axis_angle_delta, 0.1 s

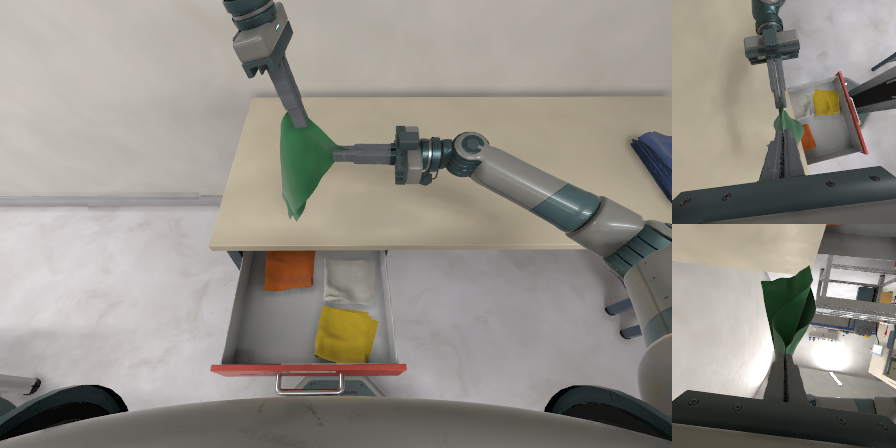R 589 -7 1109, 10 99 -7, -100 10 0, 3. L 597 68 1187, -3 -27 -96, -99 10 0, 3. Base. Head 0 55. Camera 129 -1 1510, 57 0 -82, 0 -100 0

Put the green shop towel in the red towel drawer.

right position: -0.2 0.1 0.2; rotation: -1.00 0.04 0.00 1.5; gripper: 0.0
left position: -0.3 0.3 0.0; rotation: -0.92 0.05 0.38 1.3; gripper: 0.0
base: 0.0 0.0 0.0
